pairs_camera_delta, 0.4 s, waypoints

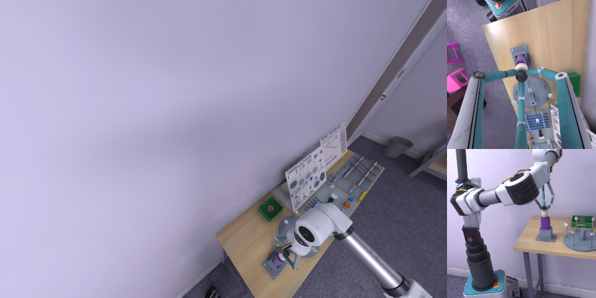R 269 446 639, 0 74 67, 14 -67 73, 21, tips 0 -17 198, 14 9 198, -15 9 199. Base. Camera 969, -1 -73 -68

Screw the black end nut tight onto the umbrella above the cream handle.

position x=+0 y=+6 z=+5 rotation rx=+0.0 ry=+0.0 rz=+0.0 grip=-15 thumb thumb_x=+0 thumb_y=+16 thumb_z=-5 index index_x=-22 index_y=-12 index_z=-10 middle middle_x=+24 middle_y=-13 middle_z=-10 | base forward=+0 left=+0 turn_left=+0.0
